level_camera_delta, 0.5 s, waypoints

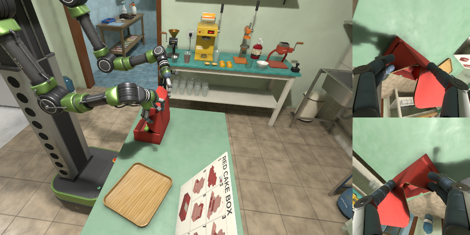R -79 550 735, 20 93 32, -69 37 -63, 68, tips 0 -43 145, 12 42 147, -12 43 146. L -36 549 943, 6 93 -37, 38 -37 -85, 69, tips 0 43 146, 12 -42 147, -12 -43 146. Base. Camera 1534, 2 61 79, 100 -4 0

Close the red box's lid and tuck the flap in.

R476517530493489500499t500500500i500500500m500498501 L466517482506510497499t500500500i500500500m500502501 B500500500
